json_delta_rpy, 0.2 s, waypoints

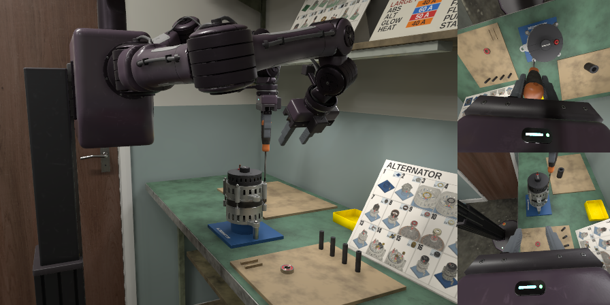R 431 -270 366, 0 71 -71, 100 0 0, 50. L 513 14 345, 0 0 -100, 32 95 0, 33. Base. Camera -87 -1055 494, 40 90 -17, 91 -40 0

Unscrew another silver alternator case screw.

{"right": {"position": {"x": 0.5, "y": 0.0, "z": -0.2}, "rotation": {"roll": -0.1, "pitch": 0.0, "yaw": 0.0}}, "left": {"position": {"x": -0.1, "y": 0.0, "z": -1.6}, "rotation": {"roll": -0.1, "pitch": -0.1, "yaw": -0.7}, "grip": 0.21}, "base": {"forward": 0.0, "left": 0.1, "turn_left": 0.0}}
